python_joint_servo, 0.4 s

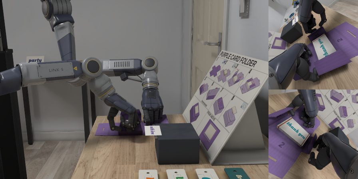R joints 20 45 -83 81 24 -61 30, 500 15 22, -1 -10 -99, 84 54 -6, 6, tips 17 32 106, 18 62 107, 7 44 74, -10 41 66, -21 39 59. L joints -22 32 49 69 13 -90 -81, 514 156 -2, -6 -2 -100, -51 86 1, 31, tips 16 -15 107, 16 -78 108, 6 -43 74, -10 -40 66, -21 -39 60. Torso joints 581. Base. Camera 936 -733 363, -46 86 -22, 89 46 -2
right.servo_j([0.345, 0.784, -1.443, 1.417, 0.421, -1.072, 0.524])
right.gripper.move(0.006)
right.move_thumb(0.017, 0.032, 0.106)
right.move_index(0.018, 0.062, 0.107)
right.move_middle(0.007, 0.044, 0.074)
right.move_ring(-0.010, 0.041, 0.066)
right.move_little(-0.021, 0.039, 0.059)
left.servo_j([-0.384, 0.553, 0.863, 1.212, 0.228, -1.563, -1.418])
left.gripper.move(0.031)
left.move_thumb(0.016, -0.015, 0.107)
left.move_index(0.016, -0.078, 0.108)
left.move_middle(0.006, -0.043, 0.074)
left.move_ring(-0.010, -0.040, 0.066)
left.move_little(-0.021, -0.039, 0.060)
torso.move(0.581)
base.move(0.000, 0.000, 0.000)

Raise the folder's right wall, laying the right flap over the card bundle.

right.servo_j([0.315, 0.765, -1.399, 1.408, 0.495, -1.046, 0.527])
right.gripper.move(0.007)
right.move_index(0.017, 0.062, 0.108)
right.move_little(-0.021, 0.039, 0.060)
left.servo_j([-0.372, 0.551, 0.868, 1.172, 0.232, -1.540, -1.439])
left.gripper.move(0.032)
left.move_thumb(0.013, -0.015, 0.107)
left.move_index(0.016, -0.080, 0.109)
left.move_middle(0.006, -0.043, 0.073)
torso.move(0.580)
